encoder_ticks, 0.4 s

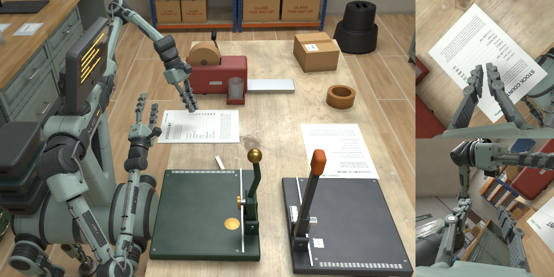R joints 29 31 -67 142 16 -5 92, 271 156 123, 7 92 38, 43 31 -85, 56. L joints -8 118 31 136 -66 60 24, 422 196 82, 36 -25 -90, -54 -84 1, 9. Torso joints 279. Camera 581 -1051 903, -7 79 -61, 100 5 -4
2374,2402,1283,3666,2235,1986,3100,56,1959,3385,2396,3595,1300,2729,2323,9,279

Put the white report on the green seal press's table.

2431,2453,1192,3663,2305,1903,3237,56,2101,3118,2376,3567,1306,2857,2132,40,280
